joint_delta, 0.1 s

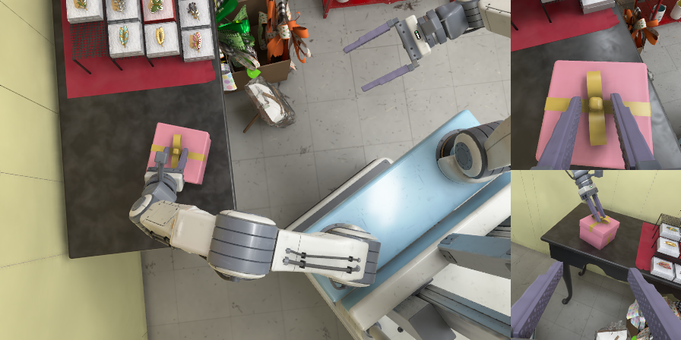R joints 22 5 138 68 75 36, 584 -75 283, 23 87 -43, 97 -23 5, 80. L joints 41 35 109 60 47 52, 712 356 115, 48 -42 -77, -65 -76 1, 36. Torso joints 591. Camera 468 284 1126, 9 -6 -99, -60 -80 -1

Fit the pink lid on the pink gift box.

L501496500496502505500
